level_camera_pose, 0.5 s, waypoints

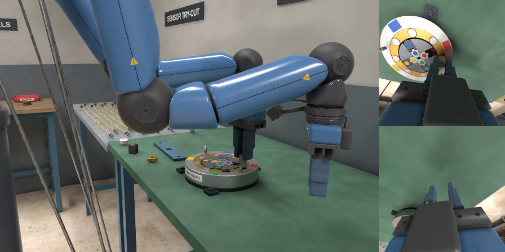R 241 241 548, 0 100 0, -31 0 -95, 31. L 138 248 759, 0 100 0, 60 0 -80, 19. Base. Camera 1188, 0 23 97, 100 0 0
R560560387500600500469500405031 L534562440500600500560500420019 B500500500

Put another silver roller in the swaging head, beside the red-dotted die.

L535567440500600500560500420000
